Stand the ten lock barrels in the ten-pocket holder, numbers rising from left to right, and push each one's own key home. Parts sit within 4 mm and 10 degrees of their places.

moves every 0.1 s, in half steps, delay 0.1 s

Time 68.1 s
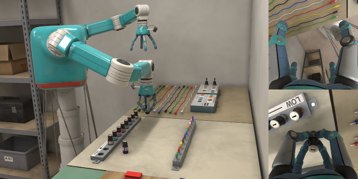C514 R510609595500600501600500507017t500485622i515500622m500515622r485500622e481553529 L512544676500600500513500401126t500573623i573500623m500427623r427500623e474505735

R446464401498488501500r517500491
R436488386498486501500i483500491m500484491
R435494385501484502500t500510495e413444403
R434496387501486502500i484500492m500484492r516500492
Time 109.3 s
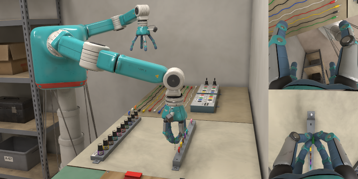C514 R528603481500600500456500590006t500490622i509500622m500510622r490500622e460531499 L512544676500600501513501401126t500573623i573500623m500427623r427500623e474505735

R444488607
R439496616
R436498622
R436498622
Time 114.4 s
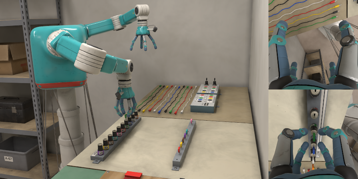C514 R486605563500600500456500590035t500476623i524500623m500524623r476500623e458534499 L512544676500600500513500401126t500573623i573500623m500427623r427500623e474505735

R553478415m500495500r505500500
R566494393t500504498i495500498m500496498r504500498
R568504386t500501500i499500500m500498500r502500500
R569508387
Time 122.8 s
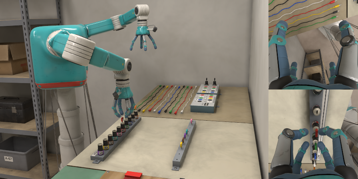C514 R486603554500600500456500590031t500478623i523500623m500522623r478500623e450526494 L512544676500600500513500401126t500573623i573500623m500427623r427500623e474505735

R631498511t500505498i492500497m500493497r507500497e569536540
R637508511499500498500t500501500i498500500m500499500r501500500e576536551
R637510511t500504499i493500498m500494498r506500498
R637510511t500509496i487500494m500487494r513500494
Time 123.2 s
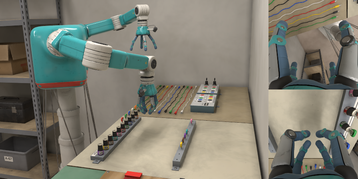C514 R514603556499600500456500590022t500482622i517500622m500517622r483500622e464532502 L512544676500600500513500401126t500573623i573500623m500427623r427500623e474505735

R638510510t500500501i499500500m500499500r501500500
R633510510t500496502i507500503m500506503r494500503
R621510509m500509504r491500504
R610510508499500496500
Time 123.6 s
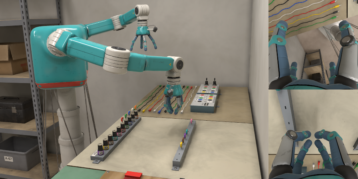C514 R542606559498600500456499590019t500483622i515500622m500515622r485500622e479539519 L512544676500600500513500401126t500573623i573500623m500427623r427500623e474505735

R586516505
R559520501
R531514499
hold
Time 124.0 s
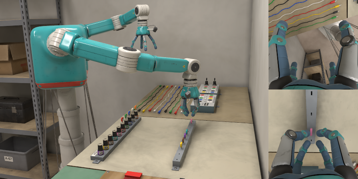C514 R558610560499600500456499590024t500481623i519500623m500518623r482500623e490542538 L512544676500600500513500401126t500573623i573500623m500427623r427500623e474505735

hold
hold
hold
hold
R497512500
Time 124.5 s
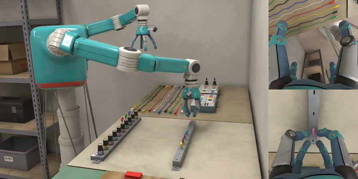C514 R559610560500600500456500590024t500481623i519500623m500518623r482500623e490542539 L512544676500600500513500401126t500573623i573500623m500427623r427500623e474505735

R497526500t500504500i495500500m500496500r503500500
R497532500r504500500
R499528498t500504500i494500500m500495500r504500500
R499518498t500504500i495500500m500495500r505500500
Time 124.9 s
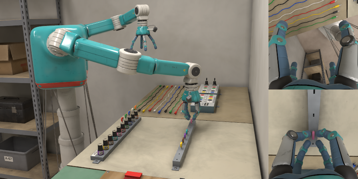C514 R559615560500600500456500590019t500484623i516500624m500516623r484500623e490545541 L512544676500600500513500401126t500573623i573500623m500427623r427500623e474505735

R500504500t500502499i495500498m500496498r504500498
Rt500510495i485500491m500486492r515500492
Rt500502499i496500498m500497499r503500499
R497492500t500507497i489500495m500491496r509500496
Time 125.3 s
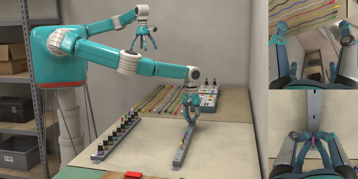C514 R559618560500600500456500590009t500488622i510500622m500511622r489500622e491546543 L512544676500600500513500401126t500573623i573500623m500427623r427500623e474505735

R497472500t500513493i481500488m500482489r518500489
R494448500t500516490i477500484m500477485r523500485
R473422497t500513492i479500486m500480487r520500487e486460438
R446412489t500512493i481500488m500482489r518500489
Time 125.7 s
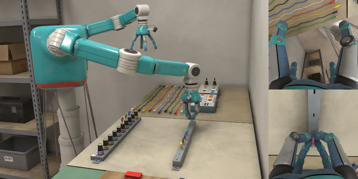C514 R559612560500600500456500590006t500490622i509500622m500509621r490500621e490543540 L512544676500600500513500401126t500573623i573500623m500427623r427500623e474505735

R412434481t500511494i483500490m500483490r517500490
R388468475501500502500t500510494i484500490m500484490r516500490
R374490474m500485491r515500491
R369496473t500509495i485500491m500486492r514500492
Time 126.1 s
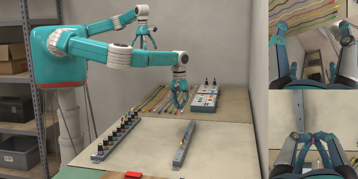C514 R543599557501600500456501590006t500490622i509500622m500509622r490500621e480536519 L512544676500600500513500401126t500573623i573500623m500427623r427500623e474505735

R366498473
R365498472i486500492m500487492r513500492e416460430
R365498472e416448440
R366498473501500504500
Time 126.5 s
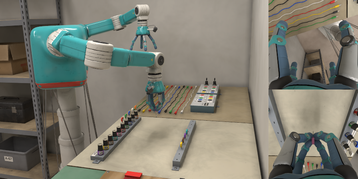C514 R515599551501600500456501590006t500490622i509500622m500509622r490500622e463530501 L512544676500600500513500401126t500573623i573500623m500427623r427500623e474505735

R367498475t500508495i487500492m500488493r512500493
R373496475
R395500480
R426502485500502500500t500509495i486500492m500487492r513500492
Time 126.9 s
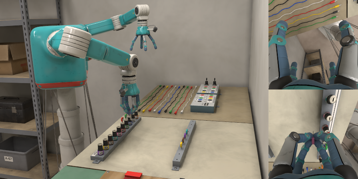C514 R488599545500600500456500590006t500490622i509500622m500509622r490500622e445518492 L512544676500600500513501401126t500573623i573500623m500427623r427500623e474505735

R461504491
R485500497501500502500m500486492r514500492
R497498500
hold
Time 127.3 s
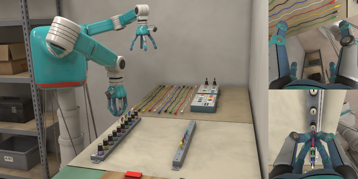C514 R477600542500600500457500590006t500490622i509500622m500509622r490500621e438512491 L512544676500600500513500401126t500573623i573500623m500427623r427500623e474505735

hold
hold
R500498500
R502500499
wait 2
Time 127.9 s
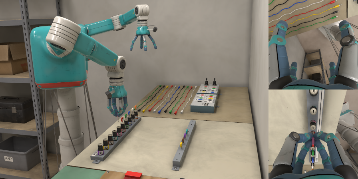C514 R478600542500600500456500590006t500490622i509500622m500509622r490500621e439512491 L512544676500600500513500401126t500573623i573500623m500427623r427500623e474505735

hold
R497510500
R496524501
R497524500
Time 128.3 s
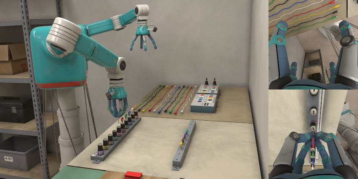C514 R478602542500600500456500590006t500490622i509500622m500509622r490500621e439513491 L512544676500600500513500401126t500573623i573500623m500427623r427500623e474505735

R498516501
R498512501
R497508500
R499506498
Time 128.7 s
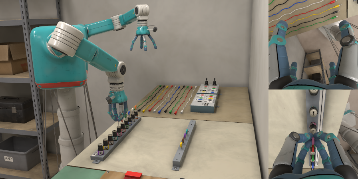C514 R477606543500600500457500590006t500490622i509500622m500509622r490500621e440516491 L512544676500600500513500401126t500573623i573500623m500427623r427500623e474505735

hold
hold
hold
R497506500
R497516500
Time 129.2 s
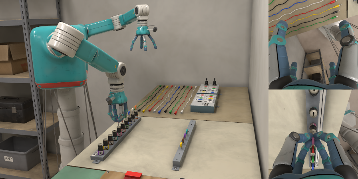C514 R478606542500600500456500590006t500490622i509500622m500509622r490500621e440517491 L512544676500600500513500401126t500573623i573500623m500427623r427500623e474505735

R498522501
R499524498
R499524498
R497526500t500509495i484500491m500485491
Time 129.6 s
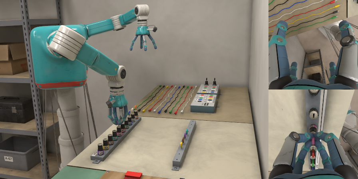C514 R477610542500600500456500590006t500490621i509500622m500509621r490500621e441519491 L512544676500600500513500401126t500573623i573500623m500427623r427500623e474505735

R498526501500500500500t500510495i483500490r515500491
R499526498t500511494i482500489m500484490r516500490
Rt500512493i481500488m500482489r517500490
Ri480500487m500481488r519500489
R499522498t500510495i484500491m500485492r515500492
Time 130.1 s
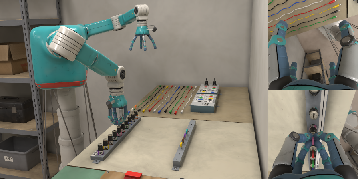C514 R478610543501600500456501590005t500490621i508500621m500509620r491500620e441520491 L511544676500600500513500401126t500573623i573500623m500427623r427500623e474505735

R499516498t500503499i494500498m500495498r505500498
R499508498t500499500i501500500m500501500r499500500
R499504498t500498500i502500500m500502500r498500500
R500502500t500497500i503500500m500503500r497500500
R498500501t500496500i504500500m500504500r496500500
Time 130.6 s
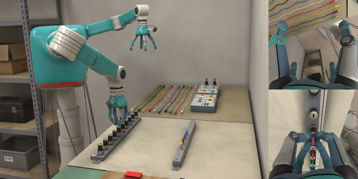C514 R478610542500600500456500590008t500489621i510500621m500510620r489500620e441520491 L512544676500600500513500401126t500573623i573500623m500427623r427500623e474505735

Rt500488501i513500501m500512502r487500502
R499492498t500488501i514500501m500515502r485500502
R500482500t500492501i510500501m500510502r491500502
R503464500i504500501m500504501
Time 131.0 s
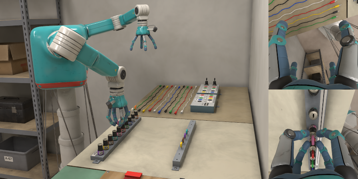C514 R477610542500600500457500590029t500478622i520500622m500520622r479500622e441520491 L512544676500600500513500401126t500573623i573500623m500427623r427500623e474505735

R511452498t500503501i497500501m500497501r502500501
R550460488r504500501
R592478481t500504500i495500500m500495500r504500500
R618496477t500501500i498500500m500498500r501500500
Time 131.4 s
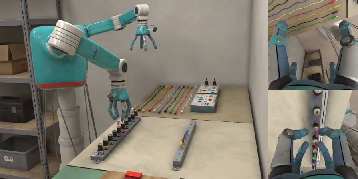C514 R482602542500600500456500590031t500478623i522500623m500522623r477500623e441515491 L512544676500600500513500401126t500573623i573500623m500427623r427500623e474505735

R622506476t500506497i491500496m500491496r509500496
R624510475t500502500i499500500m500498500r503500500
R624510475t500504499i494500498m500494498r506500498
R627512475t500508497i488500495m500488495r512500495e572542544
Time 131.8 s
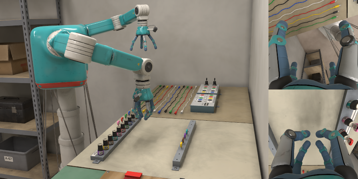C514 R508603537499600500456499590021t500482622i516500622m500516622r483500622e453526495 L512544676500600500513500401126t500573623i573500623m500427623r427500623e474505735

R627512475t500499501i502500501m500502501r498500501
R624510475497500497500
R614512476
R586516481
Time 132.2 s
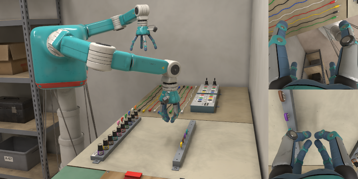C514 R535606532499600501456499590018t500483622i515500622m500515622r484500622e469535506 L512544676500600500513500401126t500573623i573500623m500427623r427500623e474505735

R555520487
R525514492
hold
hold
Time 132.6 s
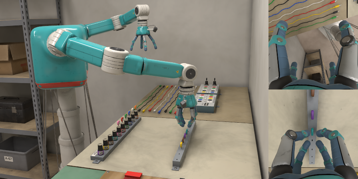C514 R548610530499600500456499590023t500482623i518500623m500518623r481500623e478540517 L512544676500600500513500401126t500573623i573500623m500427623r427500623e474505735

hold
R499498498
hold
R499506498
R499518498
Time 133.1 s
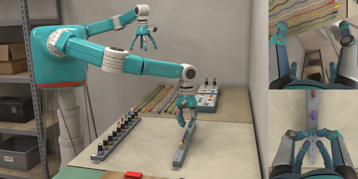C514 R548610529500600500457500590023t500482623i518500623m500518623r481500623e478540517 L512544676500600500513500401126t500573623i573500623m500427623r427500623e474505735

R499528498t500505500i496500500m500496500r504500500
R500532500
R499524498t500505500i495500500m500495500r505500500
R497510500t500504500i495500500m500496500r505500500
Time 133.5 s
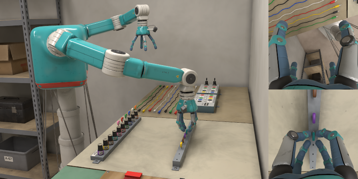C514 R548616529500600500457500590017t500485623i516500623m500516623r483500623e479543519 L512544676500600500513500401126t500573623i573500623m500427623r427500623e474505735

Rt500502499i497500499m500497499r503500499
Rt500509496i488500494m500488494r512500494
Rt500513492i481500489m500481489r518500489
hold
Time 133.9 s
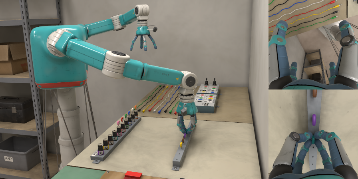C514 R548618529500600500457500590009t500489622i511500622m500511622r488500622e479544519 L512544676500600500513500401126t500573623i573500623m500427623r427500623e474505735

Rt500511494i485500491m500485491r514500492
R498494501t500510495i486500492m500486492r513500493
Rt500509495i487500492m500487492
Rm500487493r512500493
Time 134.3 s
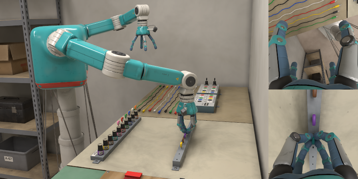C514 R548617529500600500457500590006t500490622i510500622m500510621r490500621e479544519 L512544676500600500513500401126t500573623i573500623m500427623r427500623e474505735

Rt500508495i488500493m500488493
Ri489500494m500489494r510500494
R497492500t500507496i490500494m500490494r510500495
R497470500t500508496
R493444501i489500494m500489494r511500494
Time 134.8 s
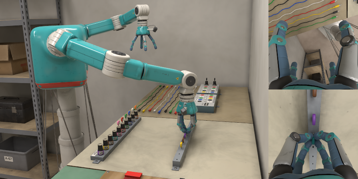C514 R548617529500600500457500590006t500490622i510500622m500510622r490500621e479543519 L512544676500600500513500401126t500573623i573500623m500427623r427500623e474505735

R467418502
R436408502e448440431
R396434502e426442421
R369470505501500502500r510500494e411452424
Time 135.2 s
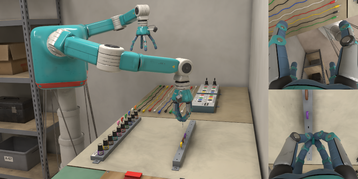C514 R542602529500600499457501590006t500490622i510500622m500510622r490500622e472534510 L512544676500600500513500401126t500573623i573500623m500427623r427500623e474505735

R356492505e406452434
R354498505i490499495m500490495r509499495e407446448
R352500506e409434459
R355498506e414428471
